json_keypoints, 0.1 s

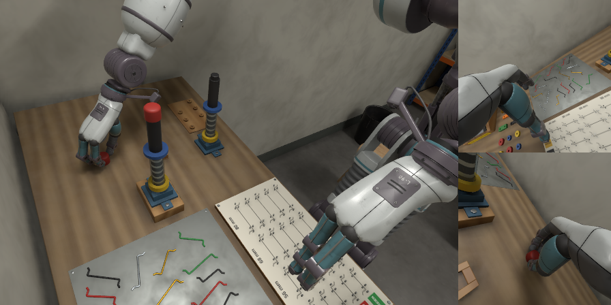R 789 -434 29, 7 -12 -99, 89 46 0, 23, tips 22 36 153, 34 78 155, 9 80 154. L 584 143 256, 0 0 -100, -100 0 0, 119, tips 21 13 152, 30 -130 154, 6 -130 154. Base. Camera 874 216 644, -46 -56 -69, -83 55 11
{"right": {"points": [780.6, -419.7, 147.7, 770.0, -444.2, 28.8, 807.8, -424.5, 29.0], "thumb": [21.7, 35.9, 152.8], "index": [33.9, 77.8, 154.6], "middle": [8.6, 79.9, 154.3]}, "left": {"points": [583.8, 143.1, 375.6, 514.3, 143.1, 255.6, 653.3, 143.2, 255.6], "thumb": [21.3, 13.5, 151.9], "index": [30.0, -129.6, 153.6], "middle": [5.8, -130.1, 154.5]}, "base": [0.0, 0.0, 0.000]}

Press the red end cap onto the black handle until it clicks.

{"right": {"points": [778.6, -419.2, 157.7, 775.2, -440.1, 38.8, 798.8, -427.5, 39.0], "thumb": [22.7, 54.9, 146.8], "index": [31.9, 67.8, 150.6], "middle": [8.6, 69.9, 150.3]}, "left": {"points": [583.9, 143.2, 375.7, 514.5, 143.2, 255.6, 653.5, 143.3, 255.7]}, "base": [0.0, -0.1, 0.000]}
